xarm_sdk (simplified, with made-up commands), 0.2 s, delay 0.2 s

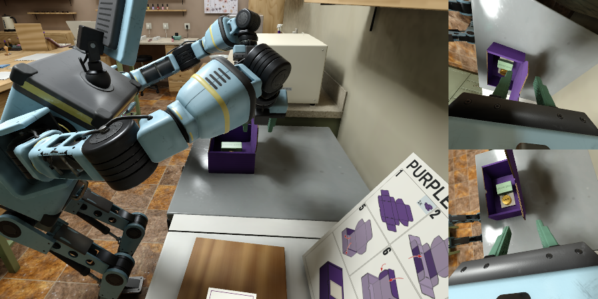R 618 -176 201, 3 56 -83, 100 -4 0, 53. L 623 203 225, 2 -33 -94, 100 7 0, 45. Base. Camera 531 -835 491, 0 88 -48, 100 0 0
right.set_servo_cartesian([617.8, -175.7, 201.3, 179.8, -33.9, 87.7])
right.set_gripper_position(408)
left.set_servo_cartesian([623.2, 202.9, 225.3, -179.8, 19.5, 94.3])
left.set_gripper_position(348)
base.move(0.0, 0.0, 0.0)

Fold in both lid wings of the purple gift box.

right.set_servo_cartesian([619.6, -175.2, 200.1, 179.4, -34.3, 87.8])
left.set_servo_cartesian([636.5, 192.1, 216.2, -180.1, 19.3, 87.4])
base.move(0.0, 0.1, 0.0)
